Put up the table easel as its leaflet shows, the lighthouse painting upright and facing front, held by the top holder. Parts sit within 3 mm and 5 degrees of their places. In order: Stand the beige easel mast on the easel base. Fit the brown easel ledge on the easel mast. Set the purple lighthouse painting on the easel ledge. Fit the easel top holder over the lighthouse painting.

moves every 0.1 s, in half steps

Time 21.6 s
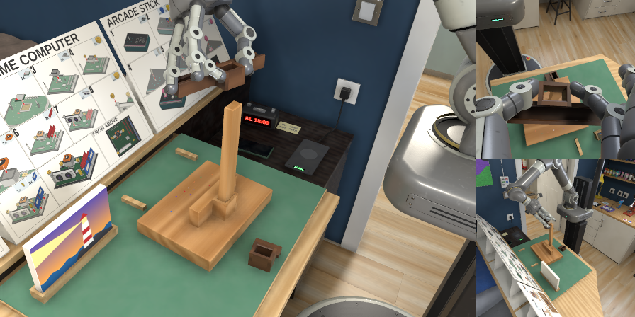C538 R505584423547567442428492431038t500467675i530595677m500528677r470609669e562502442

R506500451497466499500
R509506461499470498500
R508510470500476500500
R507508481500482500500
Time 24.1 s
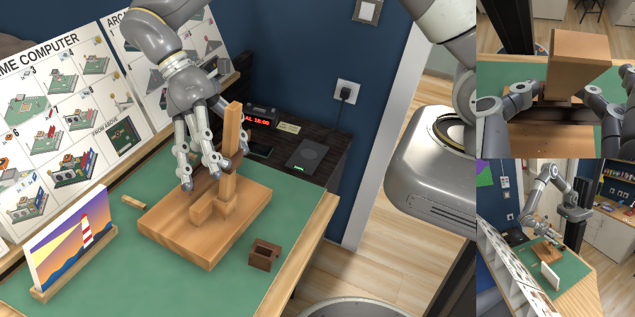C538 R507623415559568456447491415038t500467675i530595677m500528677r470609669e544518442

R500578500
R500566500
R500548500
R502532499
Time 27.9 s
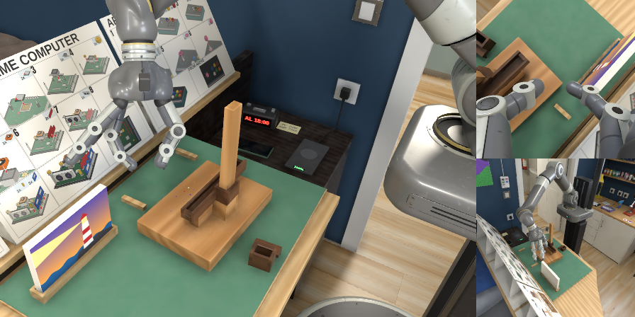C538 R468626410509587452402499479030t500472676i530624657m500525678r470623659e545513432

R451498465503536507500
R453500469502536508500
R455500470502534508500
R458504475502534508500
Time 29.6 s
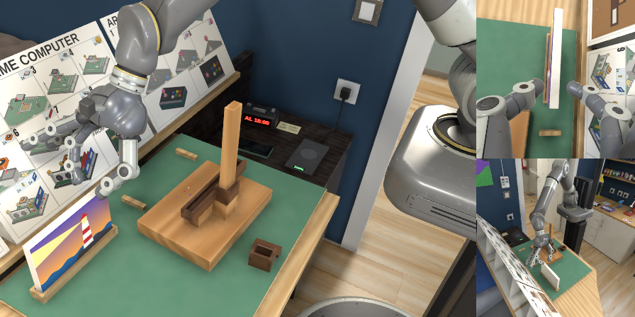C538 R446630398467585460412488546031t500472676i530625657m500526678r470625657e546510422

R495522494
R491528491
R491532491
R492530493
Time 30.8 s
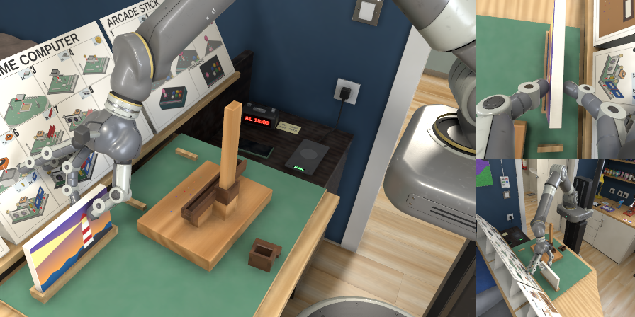C538 R444641395467585459412488547018t500478676i530625657m500520678r470625657e540516423

Rt500504500m500496500
Rt500505500m500496500
Rt500504498i500499501m500493497r500499501
Rt500513494i500494505m500478490r500496503
Rt500521489i500493506m500466481r500492506
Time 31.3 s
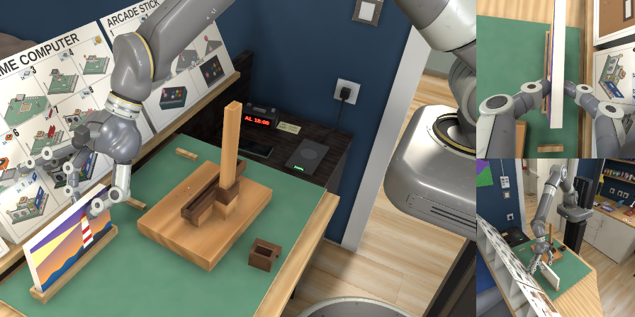C538 R444641395467585459412488547011t500482676i530623658m500517678r470623658e540516423

R500492500t500523488i500492506m500464480r500492507
R500484500t500523489i500492506r500492506
R500476500499498503500i500492506r500492506
R500472500500494504500i500492505r500492506e512486497
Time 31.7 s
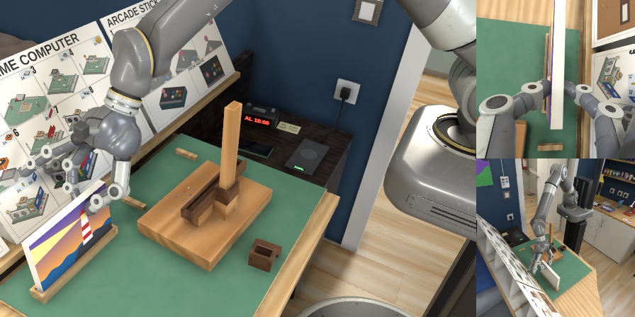C538 R444638394466585459412488546009t500483675i530614666m500516677r470611668e542515423

R501470502501488506500i500492505r500497502
R500472500502480508500i500492505
R500478504501474511500i500492505
R501484502500470513500i500492505r500499500
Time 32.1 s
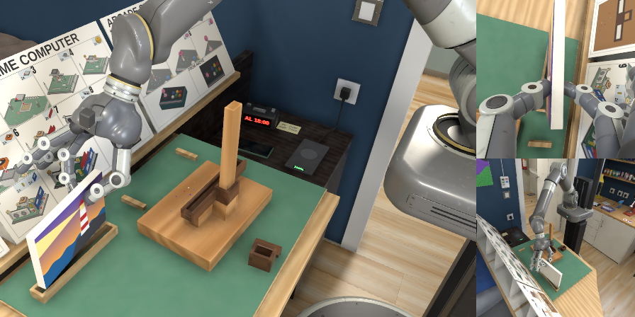C538 R444632394467583455407481533009t500483675i530604672m500516677r470608670e544513425

R501486502502468514500i500491504r500498501
R501484502504468514500r500496502
R501480502504468514500i500495502r500495503
R498478501504466514500
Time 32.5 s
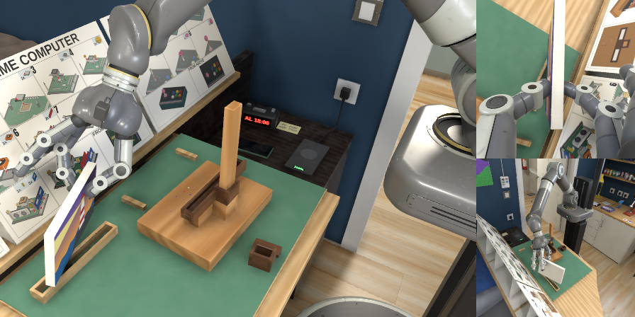C538 R444629394470581449405470508009t500483675i530595676m500516677r470604672e544514431

R499476503505466511500r500496502
R500474500507466510500
R501470502507468510500
R501468502509468509500r500498501
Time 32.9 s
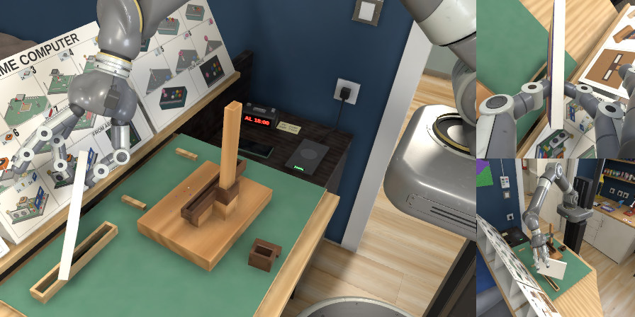C538 R444623395477581446409462482009t500483675i530594676m500516677r470600674e544514433

R501466502509466509500
R502466499510466508500
R501464502510466507500
R503462501511466506500
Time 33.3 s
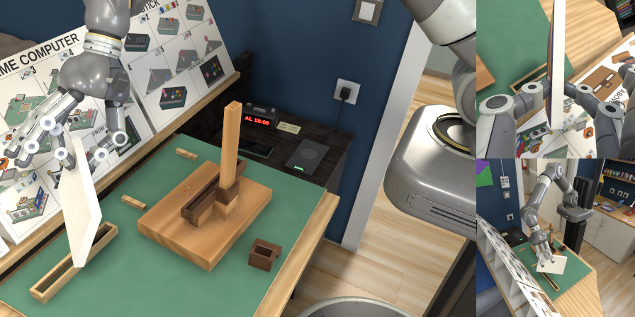C538 R444615395486584448420459456009t500483675i530594676m500516677r470599675e544514432

R503462503511468506500
R503460501511468506500
R504462505512466503500
R506462504514466502500
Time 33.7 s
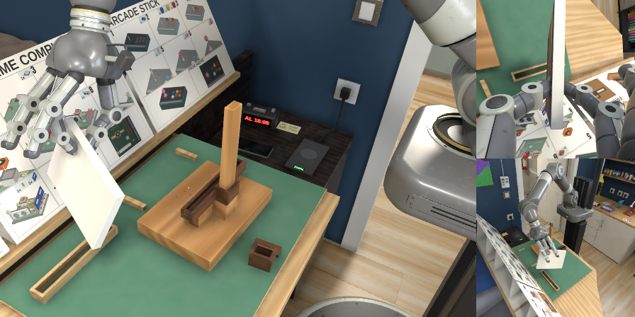C538 R446607396495588453437461433009t500483675i530594676m500516677r470599675e543515430

R506462504514466502500
R509462505513466500500
R510466507513468499500
R511468506513468499500
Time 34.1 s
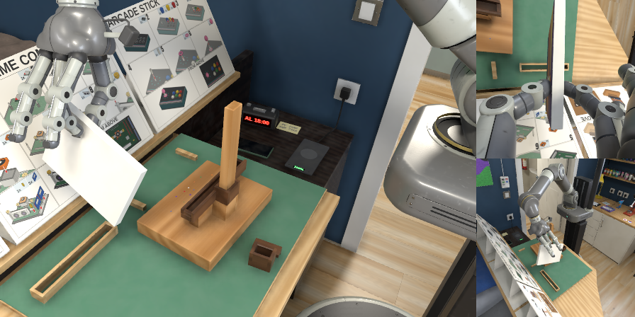C538 R447598398504593463457468416009t500483675i530594676m500516677r470599675e542516427

R514470507514466498500
R515470509514466498500
R515474509514466496500
R518478511514466496500
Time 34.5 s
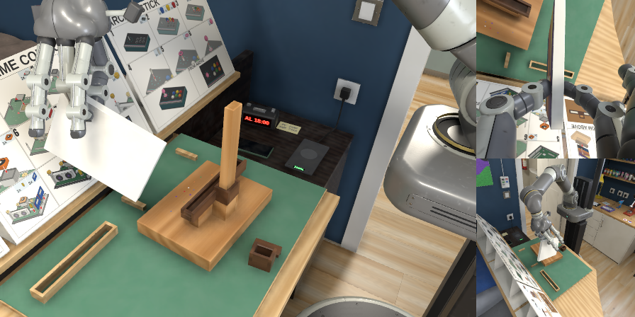C538 R450592399512596473478476405009t500483675i530594676m500516677r470599675e540517424

R521482512515468495500
R524484513515468493500
R524488513514466492500
R526492514512466492500
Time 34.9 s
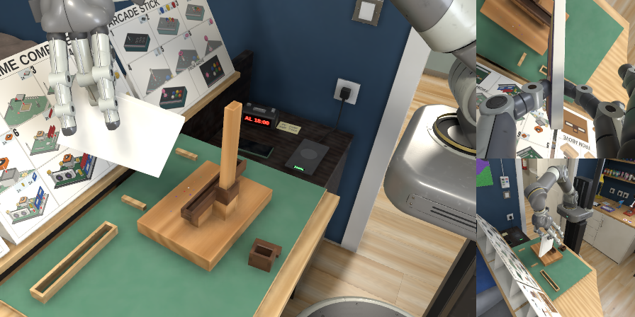C538 R456588403521597490506488401009t500483675i530594676m500516677r470599675e539517420

R531498515512466492500
R534502517514466492500
R534508517513466490500
R536514516510468489500
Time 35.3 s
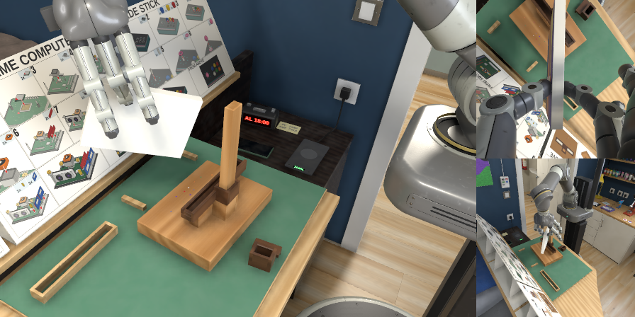C538 R463588407527596505531496405009t500483675i530594676m500516677r470599675e542514417

R541518517510468489500
R545522517509466487500
R546526514509466487500
R548532513509468487500
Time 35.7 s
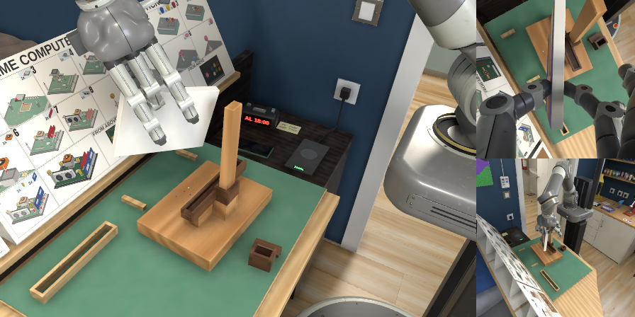C538 R471592411532593517552498414009t500483675i530594676m500516677r470599675e545510416

R551534510507468486500
R553536506504468485500
R553540500504468485500
R553542496504468485500
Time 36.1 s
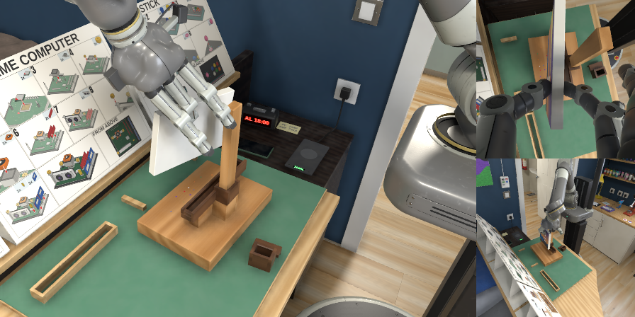C538 R484602413536588532574495433009t500483675i530594676m500516677r470599675e549506415

R549538491505472487500
R541532488503476488500
R530522489500484491500
R518514492500490496500
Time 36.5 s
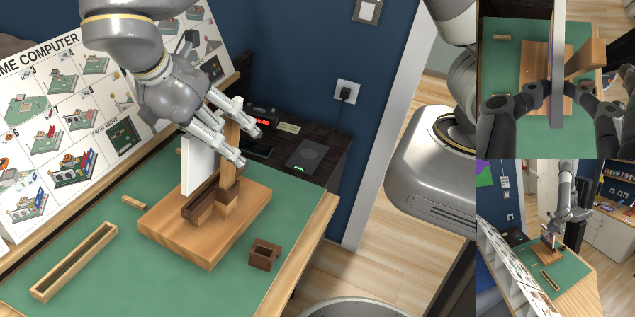C538 R494609411537584540584489447009t500483675i530594676m500516677r470599675e551505413

R507506497
hold
R500500500
hold
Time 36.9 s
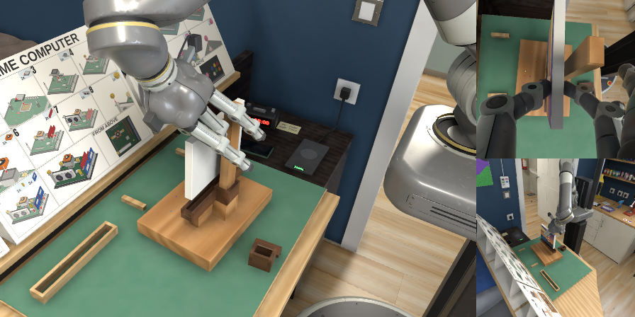C538 R494610410536584541585488449009t500483675i530594676m500516677r470599675e551505412

hold
R500502500
R500508500499502498500
R503512501
R503516501500502500500
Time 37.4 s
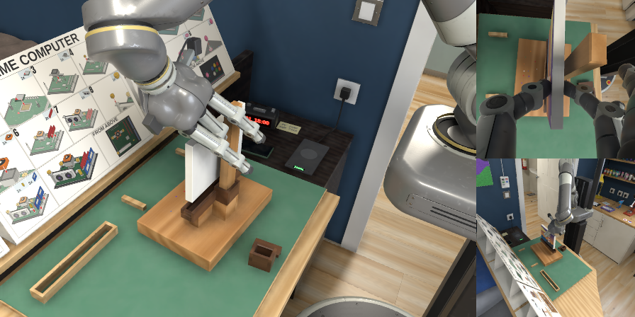C538 R495612410537583541585487448009t500483675i530594676m500516677r470599675e550506413

R505514498
R505512496
R503514497
R504514498
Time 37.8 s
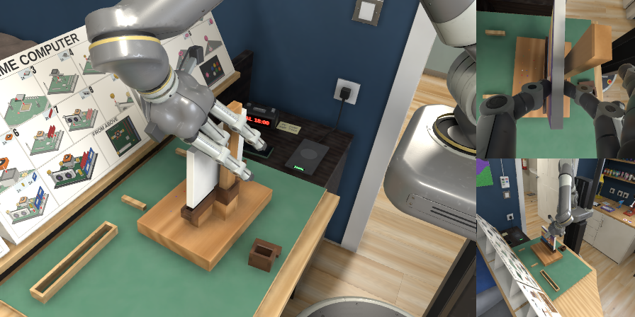C538 R495615410537584540584488448009t500483675i530594676m500516677r470599675e549507413

R503514501
R500512500
R500510500
R500506500
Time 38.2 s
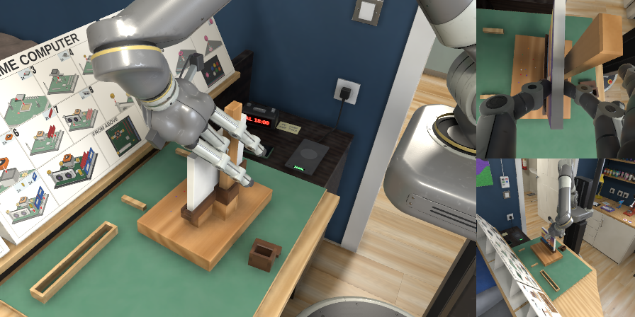C538 R496618410537583540584488448009t500483675i530594676m500516677r470599675e548508413

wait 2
Rt500512495m500481492
Rt500499500m500499500
Rt500498500m500501500
Rt500497500m500502500
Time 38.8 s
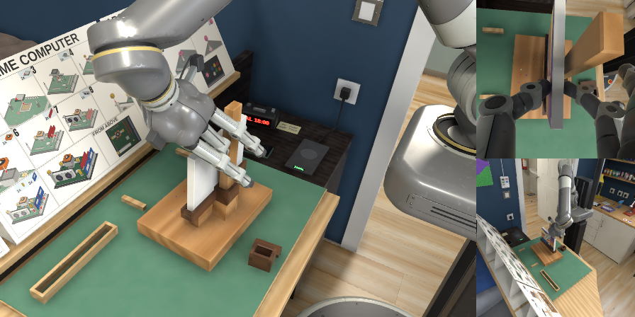C538 R496618410537584540584488448013t500481675i530594676m500518678r470599675e548508413

Rt500497500m500503500
Rt500492500i500509496m500507500r500507496
Rt500492500i500519489m500508500r500515491
R500498500i500520489m500506500r500520487
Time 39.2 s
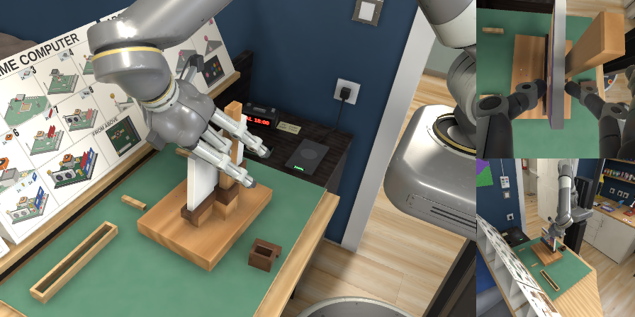C538 R496618410537583540584488448027t500474675i530606670m500525678r470608670e548508413

Rt500496501i500518488
R498494496i500513490r500512491
R494488492i500509493r500507494
R489474485i500506495r500505495
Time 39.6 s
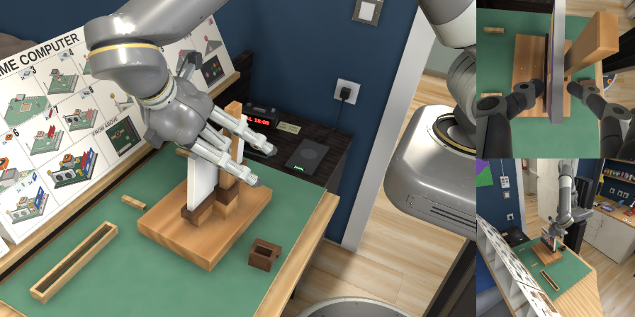C538 R495616408537584540584488448032t500472676i530623659m500526678r470622659e548508412

R483460481
R479454479i500501499r500502498
R478454477
R483462481
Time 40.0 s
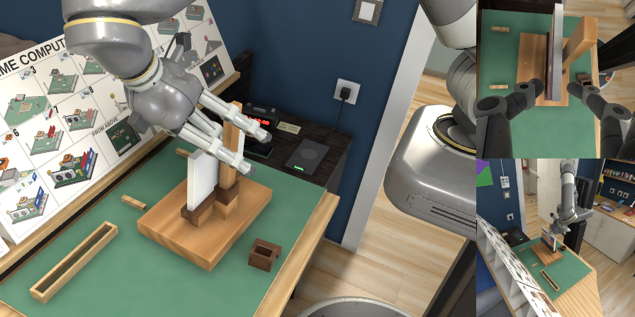C538 R490606403537584540584488448032t500471676i530624657m500526678r470625657e548507409

R491474489
R496488495
hold
R500500500
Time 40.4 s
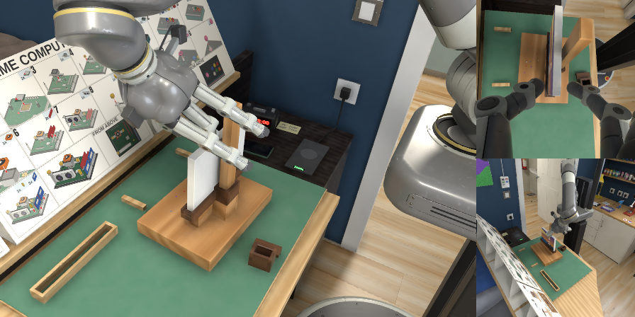C538 R489604402537584540584488448032t500471676i530624657m500526678r470625657e548508408

hold
hold
B495500500
B484500500
B470500500
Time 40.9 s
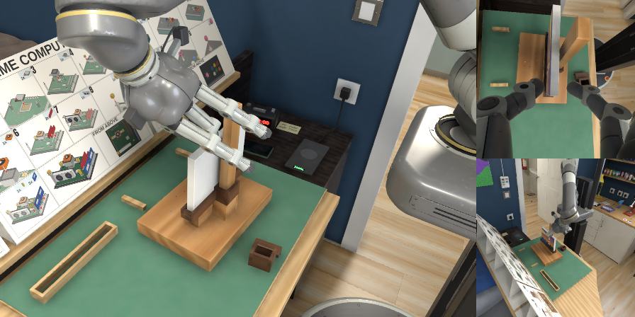C538 R491604401538583540584487447032t500471676i530624657m500526678r470625657e551508407

R505496498500500500500 B457500500
R504498498 B448500500
R502500499 B443500500
B442500501
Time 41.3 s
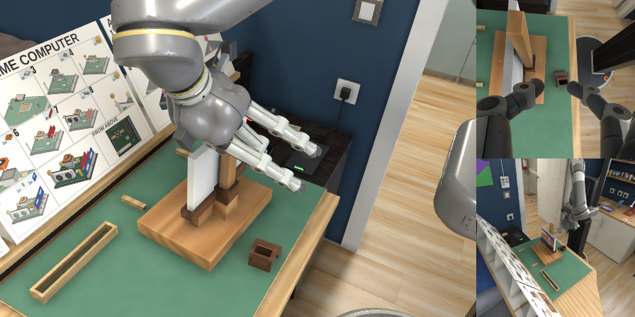C538 R511604390538583540584487447032t500471676i530624657m500526678r470625657e570508396

B445500501
B452500500
B462500500
B475500500
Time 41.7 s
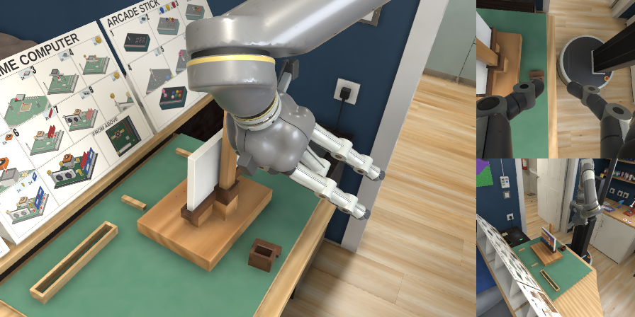C538 R530603379537583540584488448032t500471676i530624657m500526678r470625657e588508385

B489500500
hold
hold
hold
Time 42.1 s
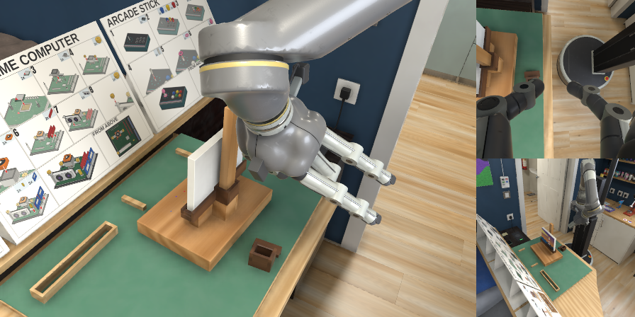C538 R532604378538583540584487448032t500471676i530624657m500526678r470625657e591508384

hold
R502508504498496501500t500492500m500508501
R501518508496492502500t500484500m500516501
R504532514495484502500t500481500m500519500
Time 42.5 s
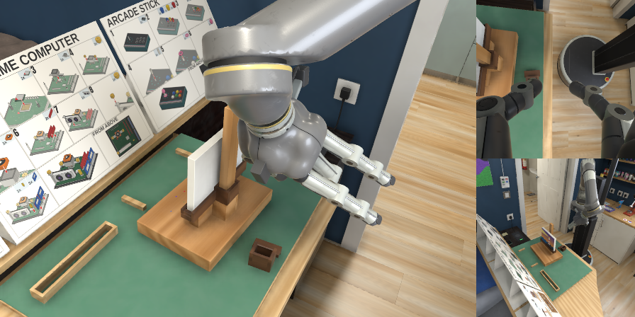C538 R532606379536584540586487450044t500466676i530624657m500533678r470625657e591507385

R507544515493478503500
R511556515490472507500
R511564515488468508500
R514562511490466507500m500501500
